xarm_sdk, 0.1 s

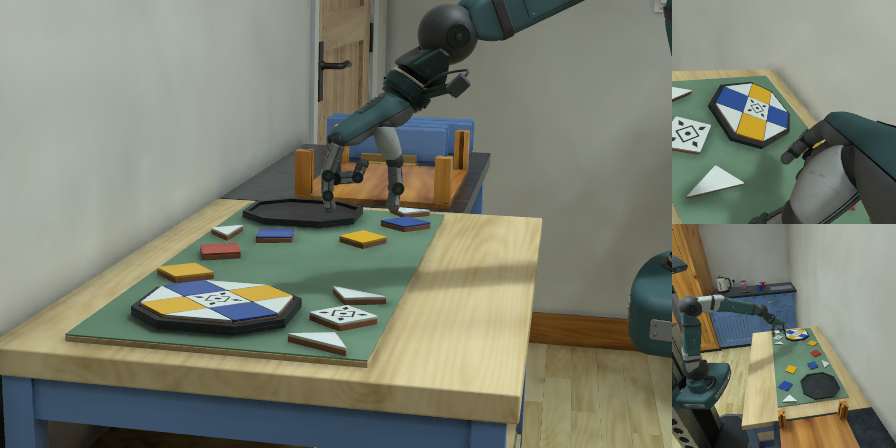R 459 354 125, -5 7 -100, 84 54 0, 43, tips 15 7 125, 16 86 126, 6 44 74. Camera -49 1632 408, 38 -90 -22, -92 -39 2
arm.set_servo_cartesian([458.7, 354.2, 124.9, -179.8, -5.2, 122.6])
arm.set_gripper_position(382)
arm.move_thumb(15.2, 6.6, 125.0)
arm.move_index(15.6, 85.7, 126.0)
arm.move_middle(6.1, 43.9, 73.6)

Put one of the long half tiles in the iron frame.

arm.set_servo_cartesian([455.7, 387.4, 95.8, -180.2, -8.2, 121.2])
arm.set_gripper_position(238)
arm.move_thumb(16.2, 21.6, 124.0)
arm.move_index(16.6, 72.7, 125.0)
arm.move_middle(6.1, 43.9, 71.6)
